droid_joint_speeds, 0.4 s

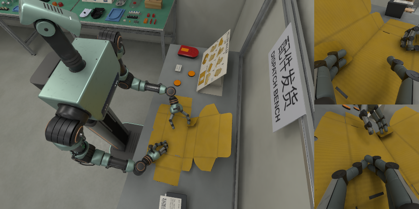R joints -20 6 90 82 -57 -39, 383 -86 19, 45 81 -37, 85 -27 45, 0, tips 0 -6 145, 12 3 146, -12 9 148. L joints -7 -1 90 59 -61 10, 471 55 47, 43 -76 -50, -87 -49 0, 91, tips 0 55 145, 12 -52 146, -12 -54 146. Torso joints 800. Base. Camera 485 -343 1076, -18 44 -88, 97 22 -9

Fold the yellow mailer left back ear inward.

[0.00, 0.00, 0.00, 0.00, 0.00, 0.00, 1.00, 0.000, 0.000, 0.000, 0.000, 0.000, 0.000, 0.000, 0.000, 0.000, 0.11, 0.53, -0.06, 0.59, -0.58, -0.29, 0.27, 0.000, 0.000, 0.000, 0.000, 0.000, 0.000, 0.000, 0.000, 0.000, 0.000, 0.000, 0.000, 0.000]
